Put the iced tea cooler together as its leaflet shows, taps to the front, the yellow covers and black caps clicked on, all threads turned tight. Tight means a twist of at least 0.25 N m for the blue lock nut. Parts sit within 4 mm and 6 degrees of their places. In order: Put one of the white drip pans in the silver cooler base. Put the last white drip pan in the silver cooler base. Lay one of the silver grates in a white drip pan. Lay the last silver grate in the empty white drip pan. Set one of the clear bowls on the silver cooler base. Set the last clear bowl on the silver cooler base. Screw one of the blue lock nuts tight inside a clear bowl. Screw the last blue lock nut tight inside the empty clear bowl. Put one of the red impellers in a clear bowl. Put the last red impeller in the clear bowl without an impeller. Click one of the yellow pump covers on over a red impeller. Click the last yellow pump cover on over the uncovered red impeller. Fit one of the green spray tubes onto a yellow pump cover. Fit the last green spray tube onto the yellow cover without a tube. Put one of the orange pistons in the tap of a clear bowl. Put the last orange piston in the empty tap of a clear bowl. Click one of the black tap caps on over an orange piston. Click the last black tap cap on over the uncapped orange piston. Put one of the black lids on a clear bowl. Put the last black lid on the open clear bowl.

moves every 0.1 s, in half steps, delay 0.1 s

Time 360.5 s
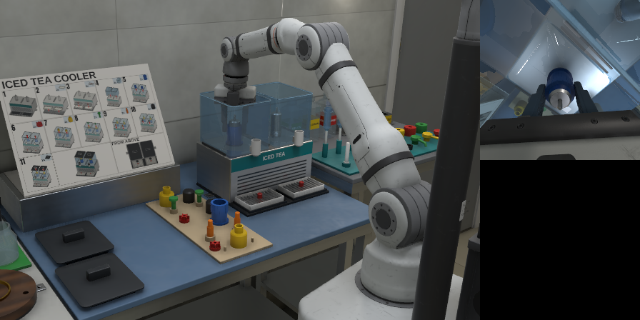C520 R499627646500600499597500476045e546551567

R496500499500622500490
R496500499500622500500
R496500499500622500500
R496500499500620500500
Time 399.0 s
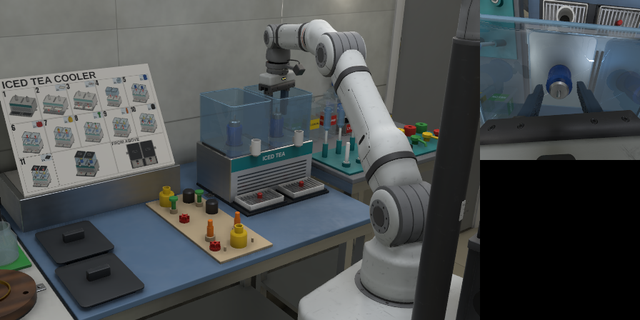C520 R530619667501600500430501429054e558557579

R503390493500498498500
R507412479500494498484
R513436454500484500500
R518454420500472500500
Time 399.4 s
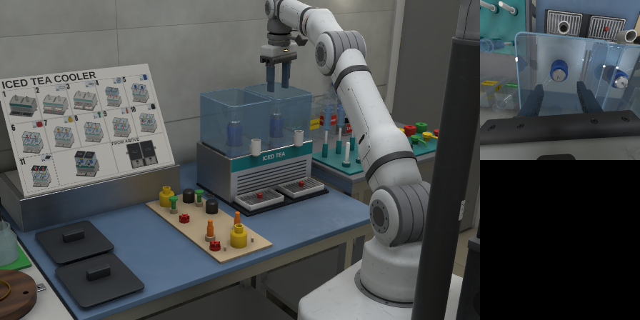C520 R530599665502600500432501427054e558556578

R522474393498462500500
R518494376498454500500
R513510371498448500500
R502520368500444500500
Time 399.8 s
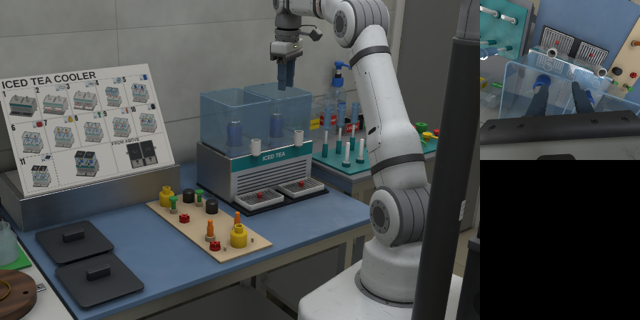C520 R534595643501600500454501411038e564537558

R493534372498442500500
R480542378498440500500
R464550384498438500500
R448556395498438500500
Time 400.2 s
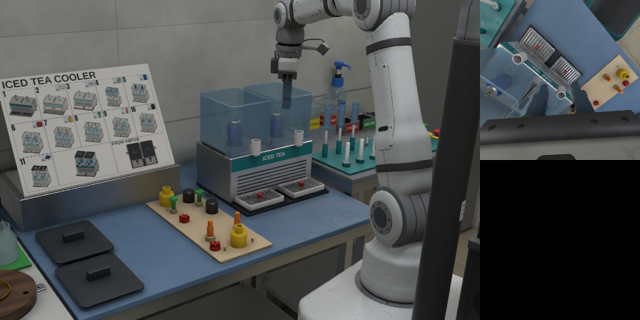C520 R532601618501600501493501400038e569525536

R435562405498438500500
R423566419498438500500
R413568430498440500500
R403570444498442500500
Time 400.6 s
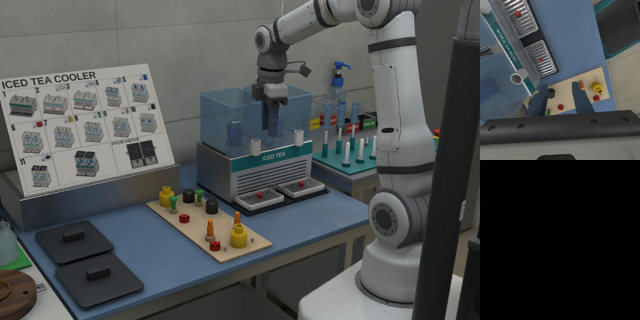C520 R519614600500600501536500407038e568522527

R396572457498446500500
R394572467498450500500
R393572476498454502500
R392574484498456502500
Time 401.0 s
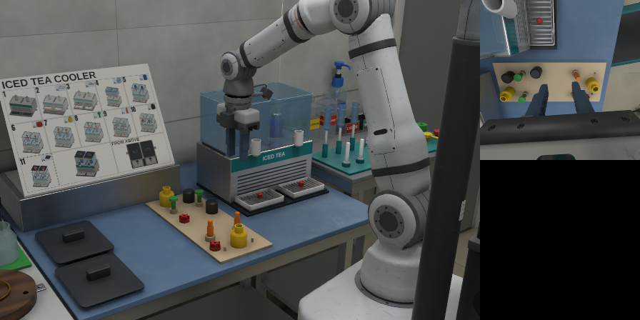C520 R499628591501600500568499426038e558526531

R391578490500458502500
R394582496500462500500
R403586498500468502500
R421584502500474502500
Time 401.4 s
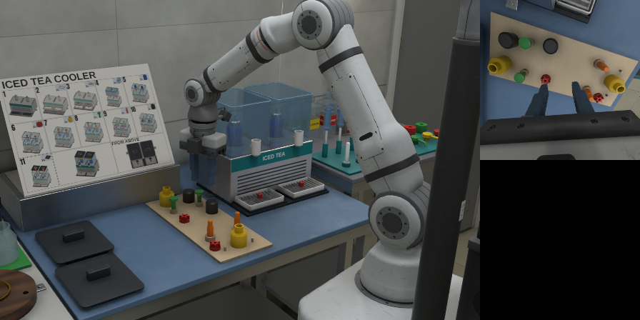C520 R478644588501600500586499448038e541534538

R448574504500484502500
R472556504500492502500
R490530503
hold
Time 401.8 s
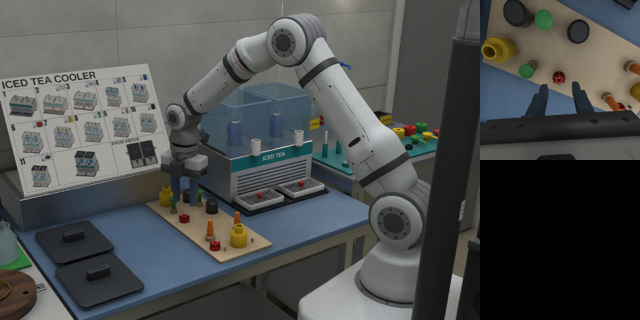C520 R468658589500600499591500458038e530544544

R500498500500500500500
hold
hold
R500516500
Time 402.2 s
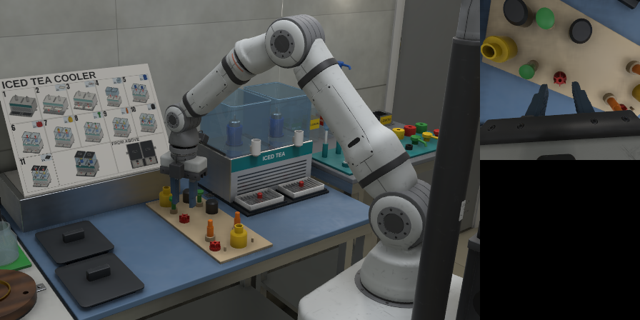C520 R468658589500600500591500458038e529545544

R500534500
R500544500
R500538500
R500530500
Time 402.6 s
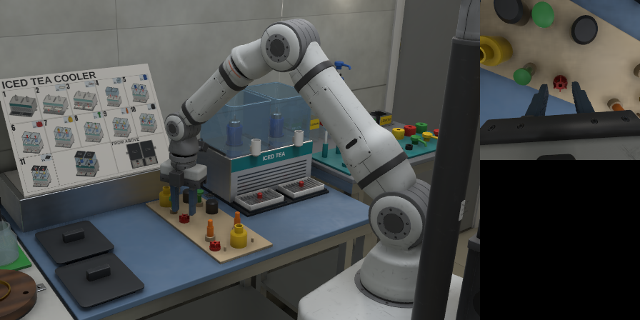C520 R468664589500600499591500458038e527547546

R500526500
R500514500
hold
hold
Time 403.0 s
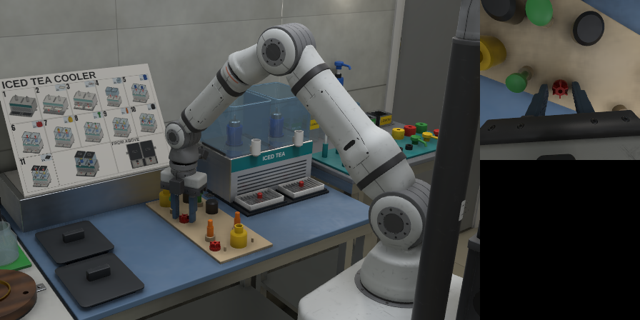C520 R468669589500600500591500458038e525549547

R500500500500500500462
hold
hold
hold
hold
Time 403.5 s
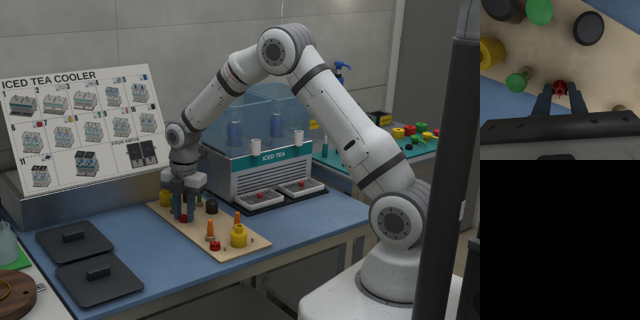C520 R468669589500600500591500458026e525549547

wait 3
R500478500
R500452500
R502414500
R502390500
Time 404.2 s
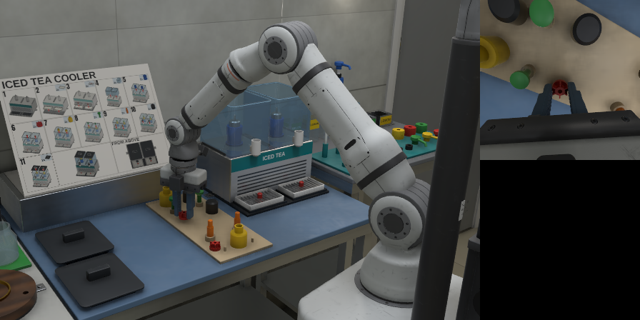C520 R468665589500600499591500458025e527547546

R500370500
R500364500
R502364502
R507366507500496500500
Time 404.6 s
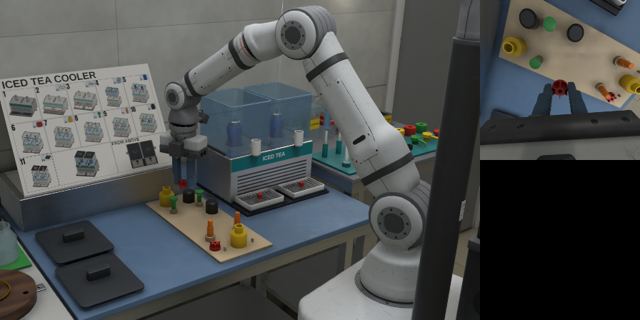C520 R468641589500600500591500458025e535539540

R516372526500486500500
R528380548500474500500
R539394571500464498500
R547408586500456498500
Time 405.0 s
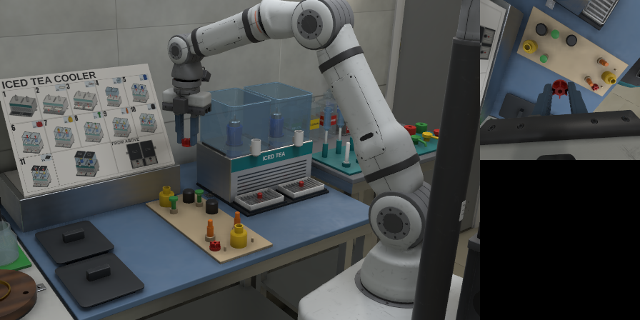C520 R471615594500600500594500466025e542534537

R553424597500448498500
R558436606500444500500
R563450612500440500500
R564466616502438500500
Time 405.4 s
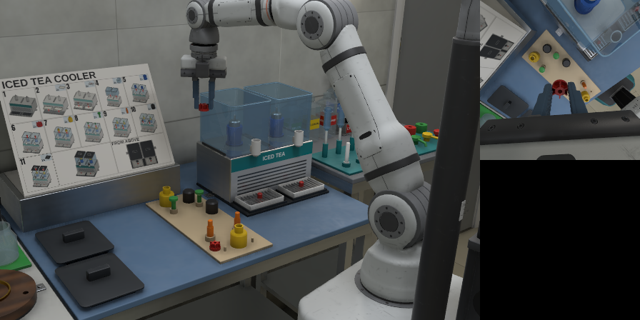C520 R481598612500600499600500500025e545536545

R564490616502438500500
R561512612502440500500
R550540594500450498500
R537558569502462498500
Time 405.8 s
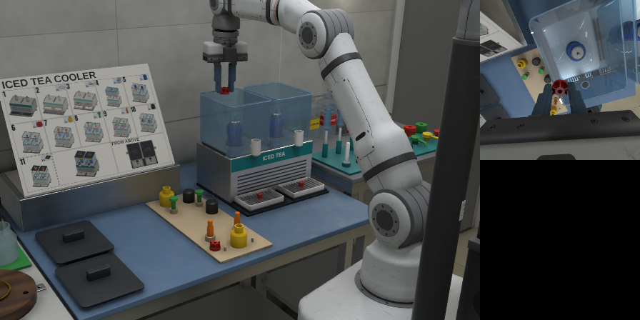C520 R493595635499600499591501541025e546544559

R520568539502478500500
R511562517502490500500
R503540504
R500516500
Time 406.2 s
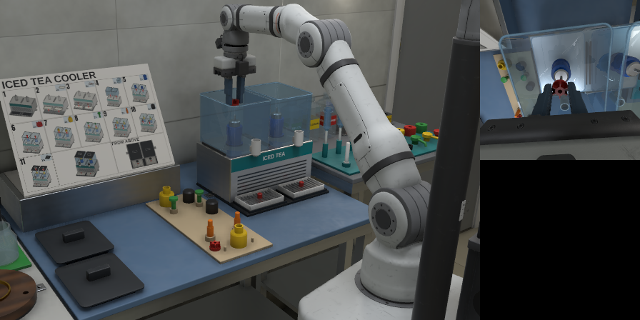C520 R499607645500600500582500557025e546549565

hold
hold
R500500500
R500506500
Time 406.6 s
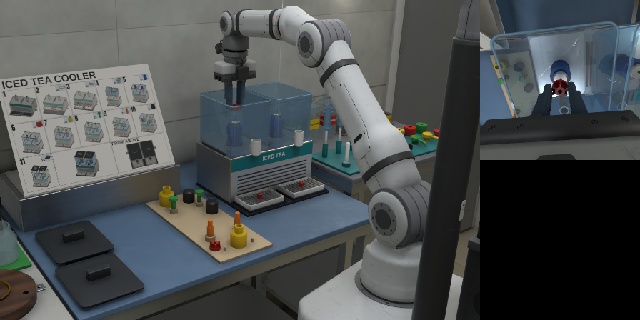C520 R499609645500600500582500557025e546549565

R502514502500500502500
R502520502
R502520502
R500520500
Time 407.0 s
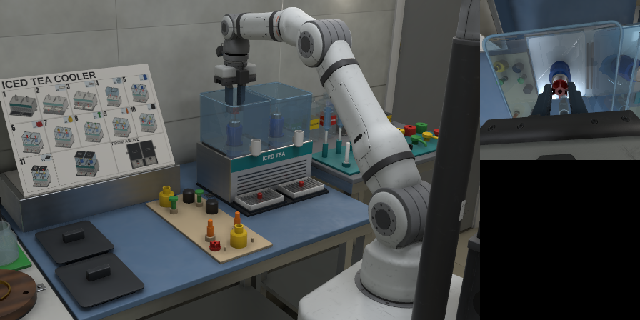C520 R499612646500600500582500557025e547549566

R500520500
R500520500
R500518500
R500512500
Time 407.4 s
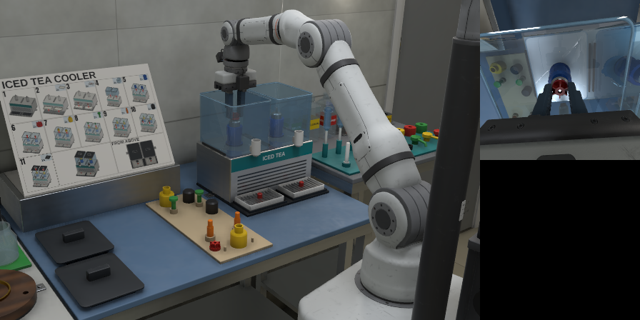C520 R499616646500600500582500557025e547549566

R500506500
hold
hold
R500500500
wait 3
R500500500500500500510
hold
hold
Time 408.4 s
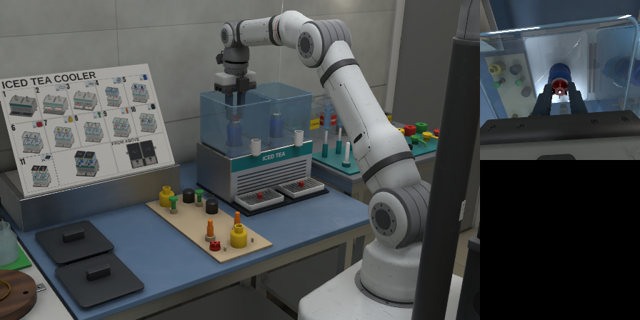C520 R499617646500600500582500557025e547549566

hold
hold
hold
R500490500
R500466500
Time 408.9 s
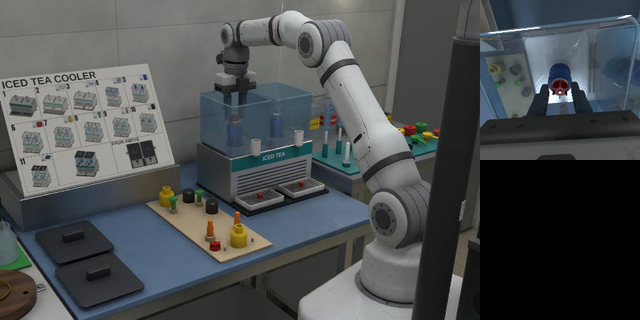C520 R499617646500600500582500557035e547549566

R500438500
R500410498
R497400494500498500503
R487412484
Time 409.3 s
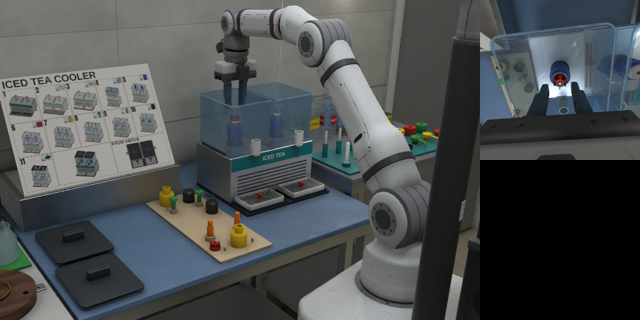C520 R499607646499600500582500557035e547549566

R473438466500494500500
R451464441500490500500
R437486416500484500500
R433510401500482500500
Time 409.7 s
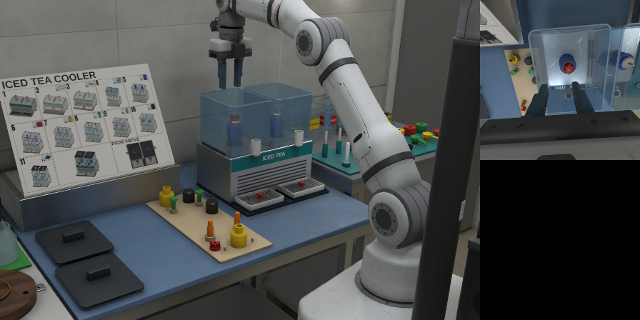C520 R494593640499600500580500560038e545547562

R437530392498482500500
R447544389498482500500
R457552387500480500500
R469558387500480500500
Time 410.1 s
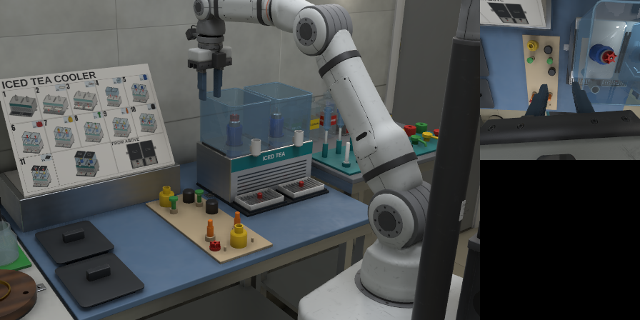C520 R481598619500600500572501569038e543539549

R479564388500480500500
R490570390498482500500
R498574391498482500500
R508578394498484500500
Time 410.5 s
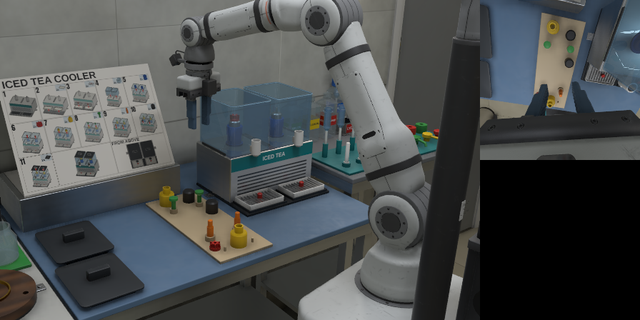C520 R477610596500600500562500579038e546532536

R517580396500484500500
R524584401500484500500
R528586405498484500500
R533590410498486500500
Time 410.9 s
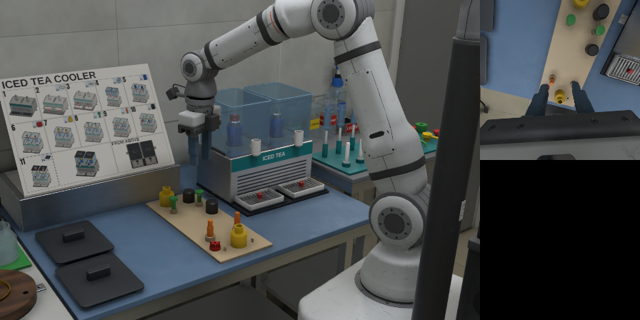C520 R480627575500600500553500585038e549528527

R534594418498488500500
R534598428500488500500
R528596443500490500500
R519582465
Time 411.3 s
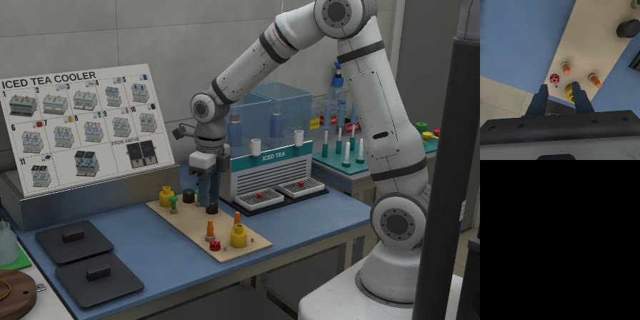C520 R486645559500600500545500590038e549527523

R511560482498498500500
hold
R502508498
R500498500
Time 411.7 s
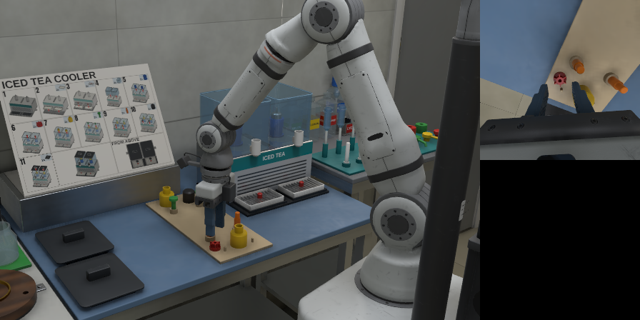C520 R489658554500600499542501591038e544529525

hold
hold
hold
R500516500
R500534500
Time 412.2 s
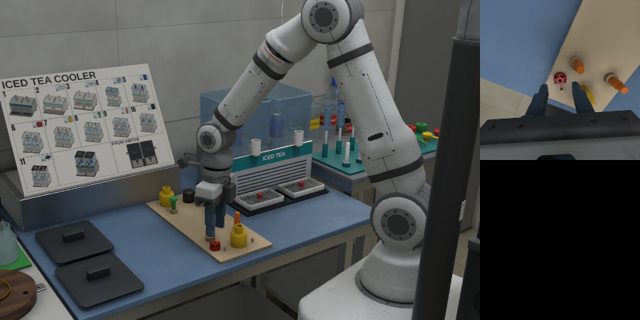C520 R489658554500600499542501591038e544529525

R500544500
R500540500
R500532500
R500524500
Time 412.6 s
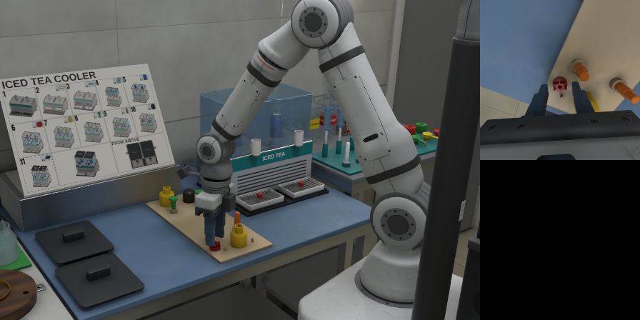C520 R489665554500600499542501591038e539532528

R500512500
hold
R500500500
hold
hold
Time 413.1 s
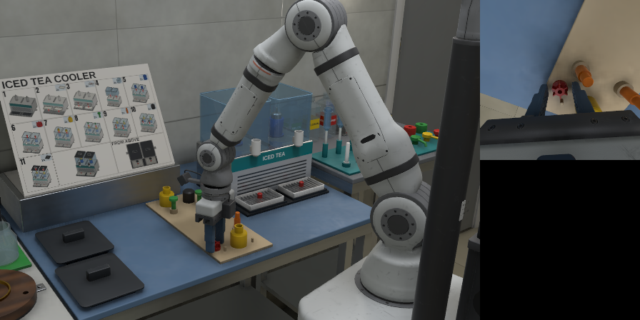C520 R489669554500600499542501591038e537533529

R500500500502500500462
hold
R500500500500500500500
hold
hold
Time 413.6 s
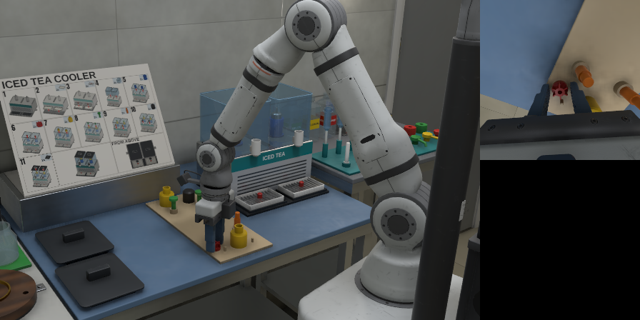C520 R489669554500600500542500591029e537533529

hold
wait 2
R500478500
R502456500
R511426506
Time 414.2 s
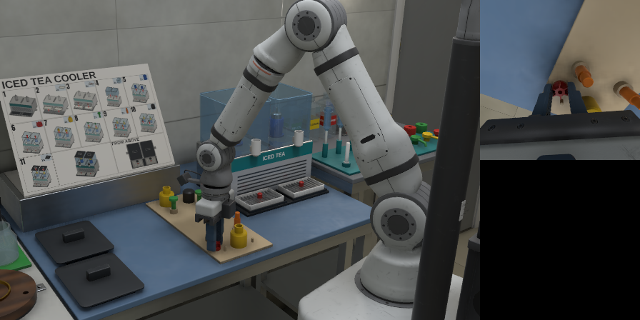C520 R489668554500600499542501591025e537533528

R521410517500502500500
R540398535500506500500
R556398550500510500500
R566404563500510500500
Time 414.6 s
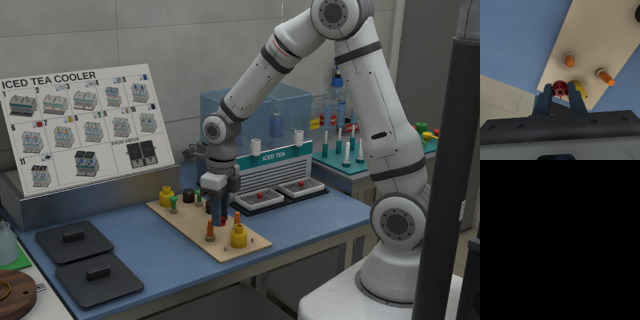C520 R493651557500600499544501590025e550526523

R569412570500512498500
R568418577502512498500
R569422583502512498500
R566424589502512498500
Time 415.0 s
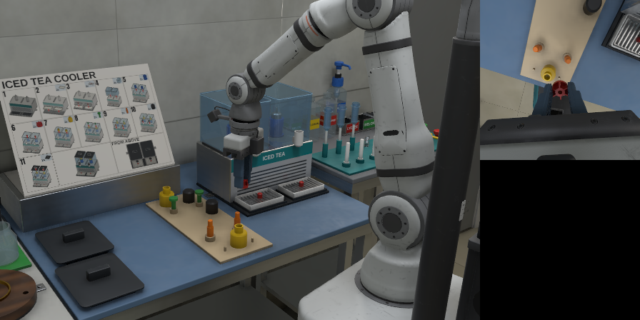C520 R506633571499600499551501586025e565522520

R564428591500514498500
R559430596500514500500
R556432601500514500500
R550434606502514498500
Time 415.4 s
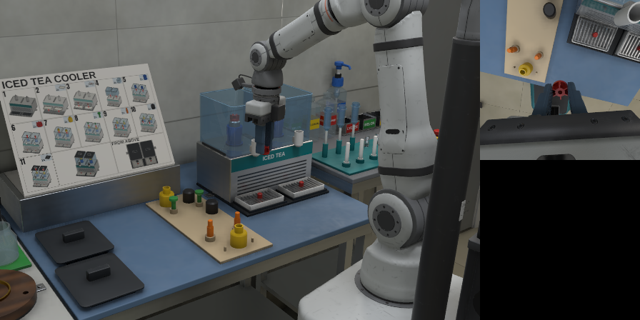C520 R519618588499600499558501581025e570521521

R545438609502516498500
R539442611502516498500
R534444616502516500500
R526448619500514500500
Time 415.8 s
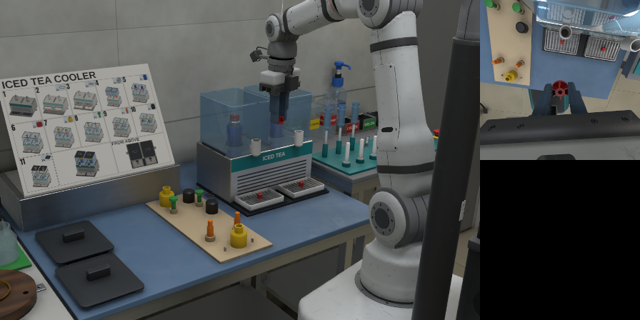C520 R528605610500600499566501575025e569523530

R520452620500514500500
R512458624500516500500
R507464626502516500500
R501476627502516500500
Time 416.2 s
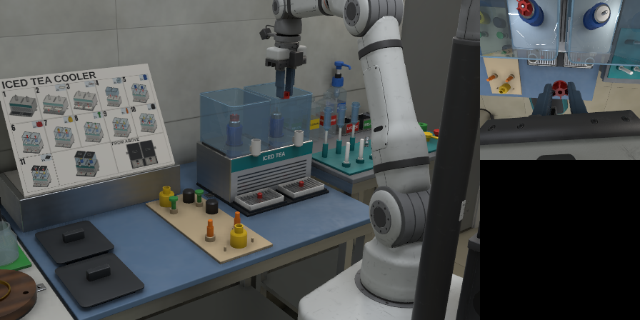C520 R532595634500600499574501568025e566530548

R494486624502514500500
R489504613502512500500
R486524595502510500500
R489550564500508500500
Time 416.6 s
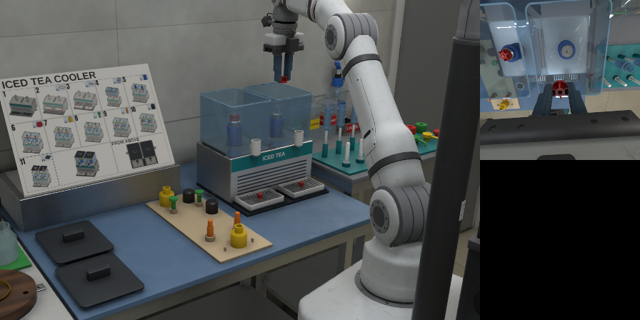C520 R532592659500600499580501560025e561548571

R493570535
R496574513
R498566502
R498542500
